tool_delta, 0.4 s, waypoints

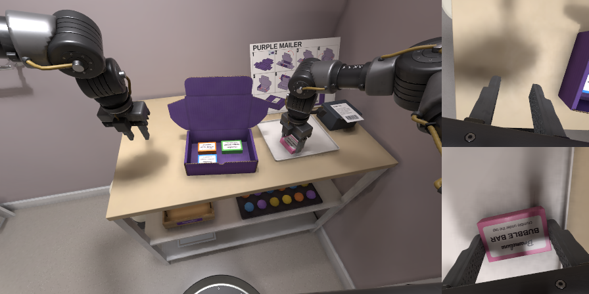R 275 541 499, 13 99 5, 42 -1 -91, 74. L -250 407 405, 0 99 17, 100 -1 5, 36. Base. Head -4 49. Camera 1409, 0 75 66, 100 0 0

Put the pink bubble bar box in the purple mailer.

R505500463500500500490 L500500500 B500500500
